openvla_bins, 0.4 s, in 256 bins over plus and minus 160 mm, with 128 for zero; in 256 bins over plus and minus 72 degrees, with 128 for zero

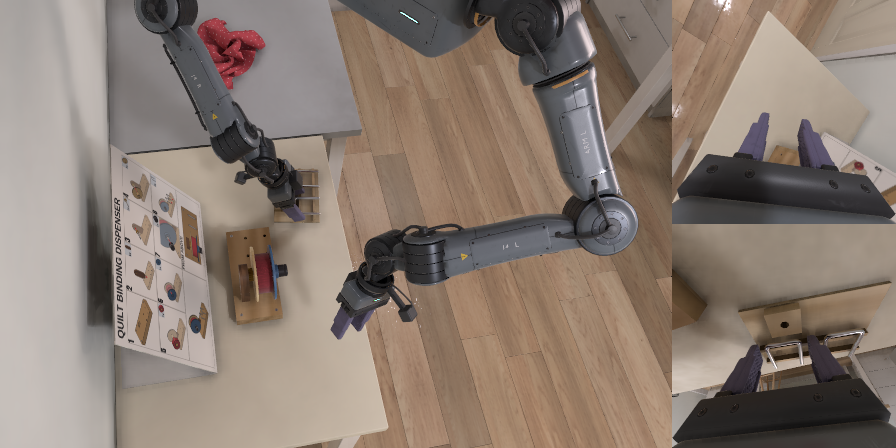R -92 -49 1487, 34 45 83, -5 -87 49, 64. L 23 201 1211, -34 72 60, -75 18 -64, 42. Base. Camera 1299, 9 -49 -87

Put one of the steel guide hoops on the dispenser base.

129 128 129 128 128 128 65 128 128 128 128 128 128 113 128 128 128
